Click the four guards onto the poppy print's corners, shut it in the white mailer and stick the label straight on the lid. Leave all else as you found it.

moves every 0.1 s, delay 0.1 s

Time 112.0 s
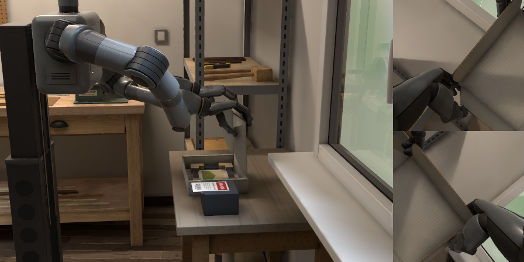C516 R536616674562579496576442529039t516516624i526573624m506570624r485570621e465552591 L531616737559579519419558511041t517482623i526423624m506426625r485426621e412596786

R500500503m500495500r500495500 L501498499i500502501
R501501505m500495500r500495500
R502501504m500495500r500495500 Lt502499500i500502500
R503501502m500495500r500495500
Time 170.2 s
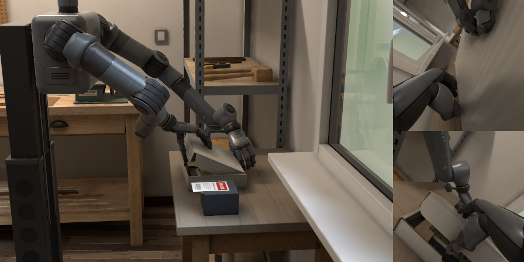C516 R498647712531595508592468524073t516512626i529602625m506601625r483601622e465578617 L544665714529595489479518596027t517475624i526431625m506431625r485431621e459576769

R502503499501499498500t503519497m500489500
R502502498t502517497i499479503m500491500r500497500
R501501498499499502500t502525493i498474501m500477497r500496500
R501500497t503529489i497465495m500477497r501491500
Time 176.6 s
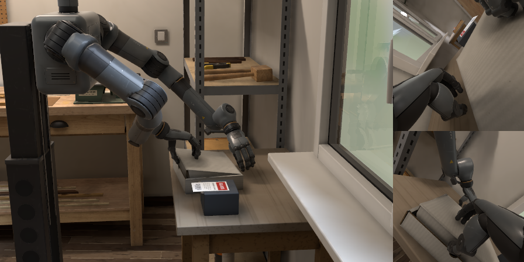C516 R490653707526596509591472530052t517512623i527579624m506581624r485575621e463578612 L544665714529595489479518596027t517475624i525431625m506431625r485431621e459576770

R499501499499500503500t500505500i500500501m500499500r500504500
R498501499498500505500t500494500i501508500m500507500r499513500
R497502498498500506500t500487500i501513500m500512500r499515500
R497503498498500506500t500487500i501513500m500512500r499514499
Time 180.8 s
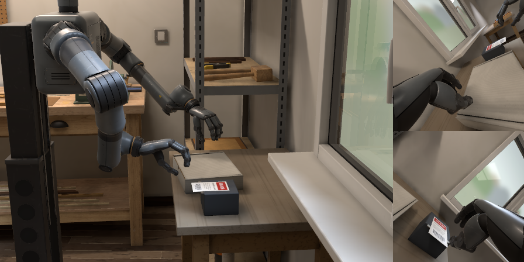C516 R486638636564576486577436504031t517523624i526570625m506570625r485570621e441564571 L512644737525594475434535566036t557453617i529397623m506404629r484415623e418567805

Lt504445458i504462476m500449478r495446478
Lt488464473i502483486m500474483
Lt489485489i501493493m500491492r499488490
Lt494498502i500502502m500508506r500499500
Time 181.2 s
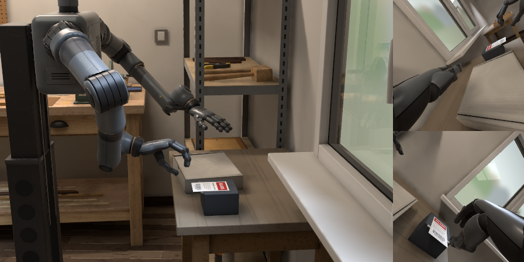C516 R486638637564576486577436504031t517523624i526570625m506570625r485570621e441564571 L512644737525594475434535566027t562400576i533360600m506353608r479361602e418567805

Lt494508511i499509509m500557519r503527516
Lt487515516i497522517m500598493r507580510
Lt478519514i497525517m500591452r508597469
Lt481516510m500548440r505569444
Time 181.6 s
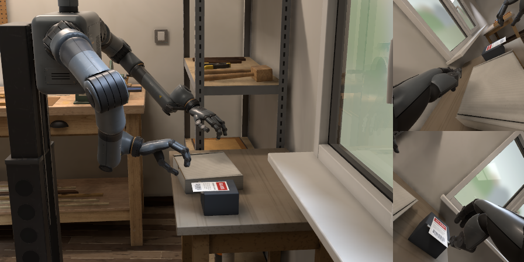C516 R486638637564576486577436504031t517523624i526570625m506570625r485570621e441564571 L512644737525594475434535566000t549413591i531380616m506450604r486439611e418567805

Lt487509503
Lt494504501i500504502m500500487
Lt497501499r500500493
R500502500500500499500 Lt499500498r500499495
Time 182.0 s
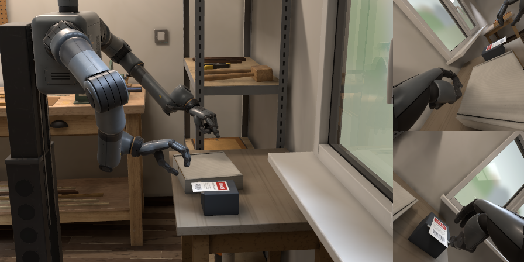C516 R486638637564576486577436504031t517523624i526570625m506570625r485570621e441564571 L512644737525594475434535566000t536422595i530389621m506460565r487464563e418567805

R500510500500500493500 Lt499501500
R499519500501500487500e495529511 Lr500499498
R499527500502499483500e486540514
R499531500502499481500e480545517
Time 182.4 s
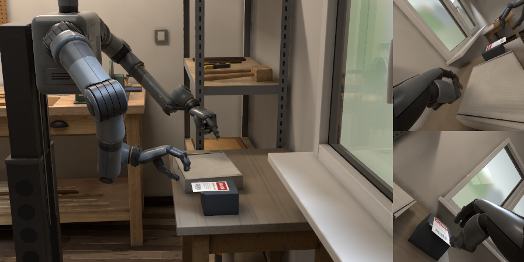C516 R486645637576564487564424503031t517523624i526570625m506570625r485570621e438575575 L512644737525594475434535566000t535423594i530390621m506460565r487463560e418567805

R501528500501499482500e481540519
R505522501501500486500e486530518
R510513501501500492500e494516512
R513505501
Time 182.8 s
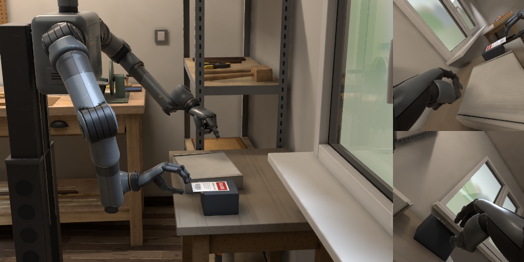C516 R488654637588546488547412503031t517523624i526570625m506570625r485570621e432589583 L512644737525594475434535566000t535423594i530390621m506460565r487462559e418567805

R514501501 L500500500
R514501500
R513500500
R511500501
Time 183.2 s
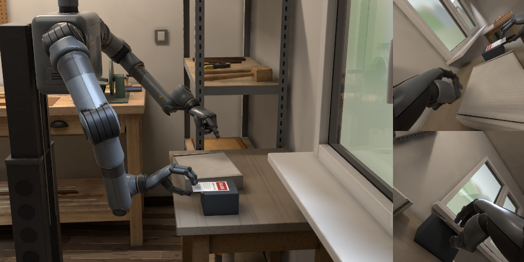C516 R495654637588546488547412503031t517523624i526570625m506570625r485570621e434589584 L512644737525594475434535566000t535423594i530390621m506460565r487462559e418567805

R506500501
hold
hold
Rt500504500i500497500m500497500r500497500
Rt500506500i500495500m500495500r500495500
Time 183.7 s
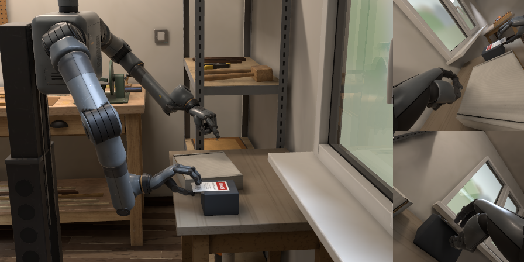C516 R496654637588546488547412503030t517524624i526570625m506570625r485570621e435589584 L512644737525594475434535566000t535423594i530390621m506460565r487462559e418567805

Rm500495500
Rt500505500i500495500m500495500r500495500
Rt500505500i500495500m500495500r500495500
Rt500505500i500495500m500495500r500495500
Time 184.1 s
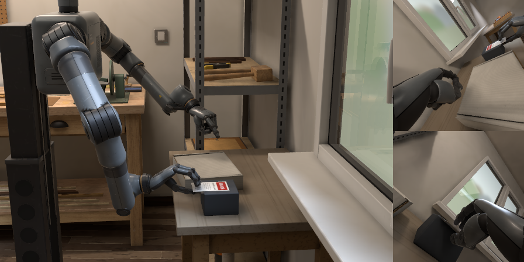C516 R496654637588546488547412503016t517531624i525563625m506563625r486563621e435589584 L512644737525594475434535566000t535423594i530390621m506460565r487462559e418567805

Rt500505500i499495500m500495500r500495500
Rt500505500i499495500m500495500r500495500
Rt500505500i499494500m500495500r500495500
Rt500505500i499494500m500495500r500495500
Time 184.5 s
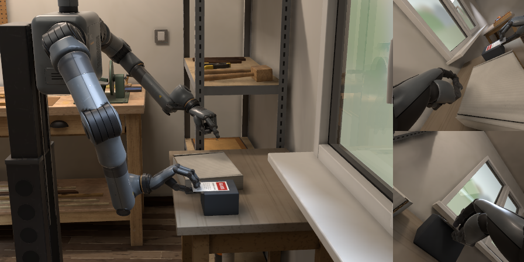C516 R496654637588546488547412503004t517536624i524557625m506557625r487557621e435589584 L512644737525594475434535566000t535423594i530390621m506460565r487462559e418567805

Rt500505500i499494500m500495500r500495500
Rt500503499i500497499m500499500r501494500
Rt501508497i500495497m500499498
Rt502513495i499492496m500497498
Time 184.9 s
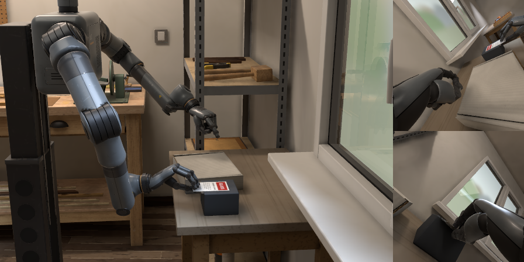C516 R496654637588546488547412503001t517538624i524556625m506555625r487551621e435589584 L512644737525594475434535566000t535423594i530390621m506460565r487462559e418567805

Rt501513495m500497498r500497499
Ri499491497m500496498
hold
hold
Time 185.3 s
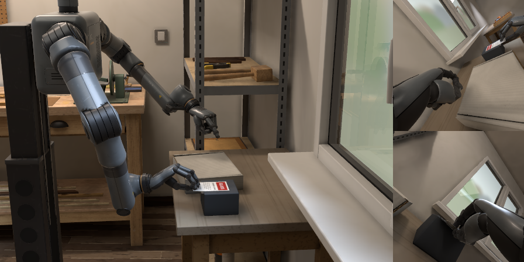C516 R496654637588546488546411503000t517540623i524555625m506555624r487550621e435589584 L512644737525594475434535566000t535423594i530390621m506460565r487462559e418567805

hold
Rr500497498
R500501500
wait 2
R501491500
R502481500
R502475500
R501473500t502509497r500501500e505484489
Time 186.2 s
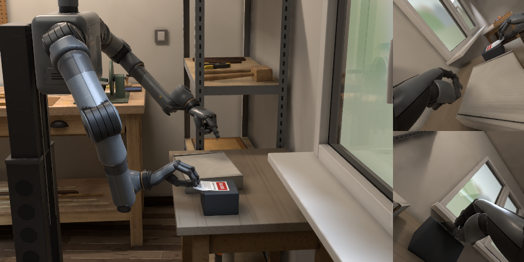C516 R497649637588546488547412503000t516541622i524554625m506554624r487549620e435585580 L512644737525594475434535566000t535423594i530390621m506460565r487462559e418567805

R502472500e506483490
R503473500
R503473500
R503474503
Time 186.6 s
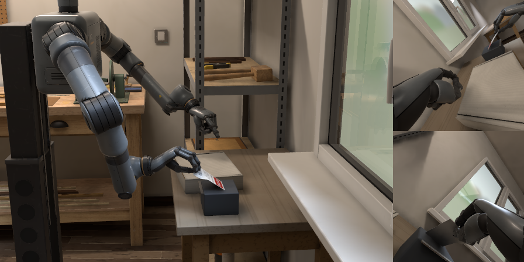C516 R498637637588546488547412503000t517541622i524553624m506554624r487550620e437577575 L512644737525594475434535566000t535423594i530390621m506460565r487462559e418567805

R503479514
R502485526500499500500
R502492537500498500500e513511517
R502497544501497499500e515517525
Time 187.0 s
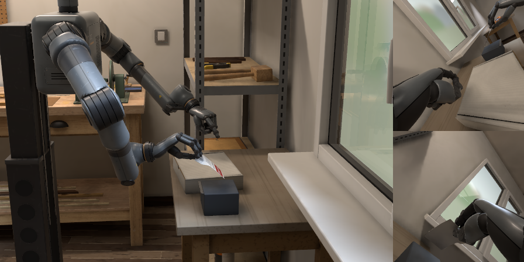C516 R499628645588547489547412503000t517541622i524554624m506554624r487550620e440578578 L512644737525594475434535566000t535423594i530390621m506460565r487462559e418567805

R502499546e513519528
R502500546500498500500e511519530
R501500546500497501500e511517530
R501500546501497501500e510516531
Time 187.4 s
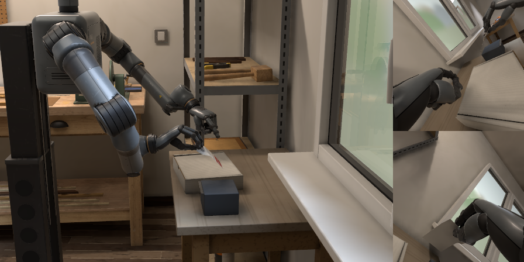C516 R500628663588546492546411504000t517541622i524553624m506554624r487550620e444585588 L512644737525594475434535566000t535423594i530390621m506460565r487462559e418567805

R502499546501497500500e508515533
R502499546e506513534
R501500545501498500500e505511536
R501500545501497500500e504510535
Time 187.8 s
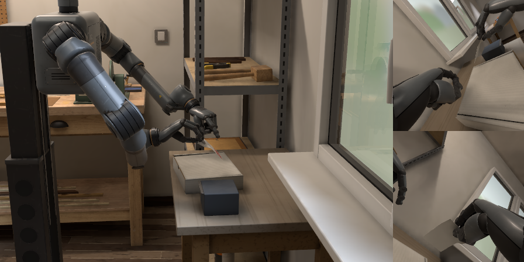C516 R501628684589546495546412505000t517541622i524553624m506554624r487550620e448592603 L512644737525594475434535566000t535423594i530390621m506460565r487462559e418567805

R501503543e502509535
R501507538501498501500e500508533
R501512524
R500516510500499500500
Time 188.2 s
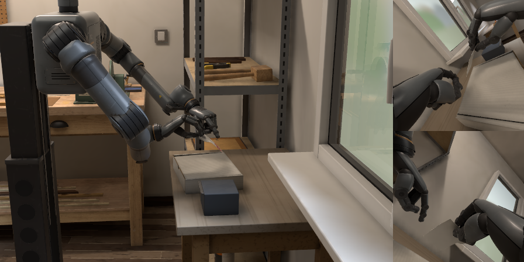C516 R502630704588547499547412505000t517541622i524554624m506554624r487550620e449597621 L512644737525594475434535566000t535423594i530390621m506460565r487462559e418567805

R499511502
R499504499
hold
hold
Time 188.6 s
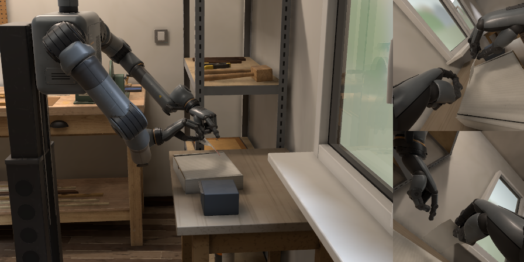C516 R502634705589546499546412505000t517541622i524554624m506554624r487550620e448597623 L512644737525594475434535566000t535423594i530390621m506460565r487462559e418567805

R500504499499500500500
R501509498498500500500
R500512498498500500500
R499513499498500500500
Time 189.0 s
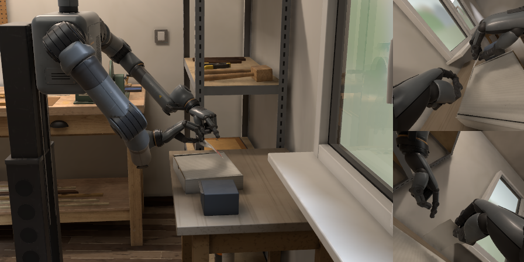C516 R502637705589546498546412507000t517541622i524554624m506554624r487550620e447598623 L512644737525594475434535566000t535423594i530390621m506460565r487462559e418567805

R496513499499500501500
R493514498499500503500 L499501499
R491514498499500507500 L497506491
R491514498498500511500 L495511482499500500500
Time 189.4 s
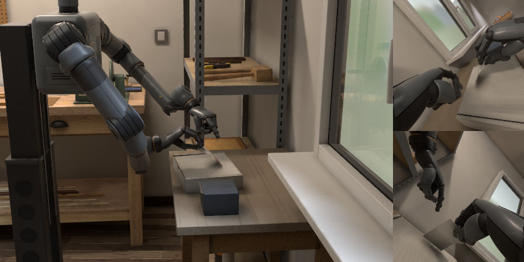C516 R500643704587549497549413509000t517541622i524553624m506554624r487550620e444600623 L512644736525594475434535566000t535423594i530390621m506460565r487462559e418569805

R494514498496500517500e500499491 L492516475499499500500
R498515499496500521500e502497490 L491520471
R501513500496500518500 L491521471
R501511501497500514500 L493520475
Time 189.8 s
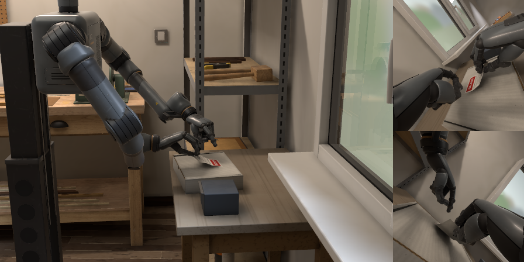C516 R498650703571570494570430512000t517541622i524553624m506554624r487550620e444600620 L508652725525593475433536565000t535423594i530390621m506460565r487462559e417579800

R501506500499500508500 L495519485
L498517494
L500515498
L500514500
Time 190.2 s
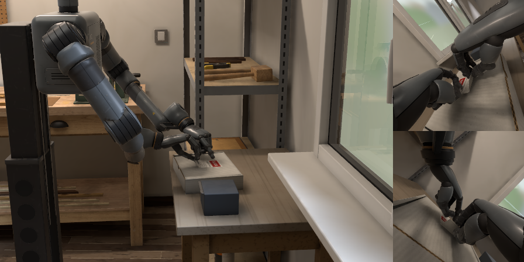C516 R498653703564576493577437514000t517541622i524554624m506554624r487550620e444600619 L506660719525593475433536566000t535423594i530390621m506460565r487462559e416586795

L500508500
L500502500
hold
Rt502508498m500495498
